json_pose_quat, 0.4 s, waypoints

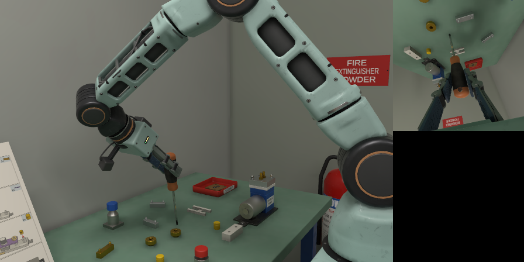R 513 -47 165, -2 -77 -64, 100 -3 0, 31. Base. Camera -69 605 402, 59 -79 -16, -80 -60 -2
{"arm": {"position": [0.513, -0.047, 0.165], "rotation": [0.297, 0.650, 0.631, -0.302], "gripper": 0.031}, "base": [0.000, 0.000, 0.000]}

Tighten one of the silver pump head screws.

{"arm": {"position": [0.513, -0.051, 0.158], "rotation": [0.193, 0.689, 0.671, -0.197], "gripper": 0.026}}
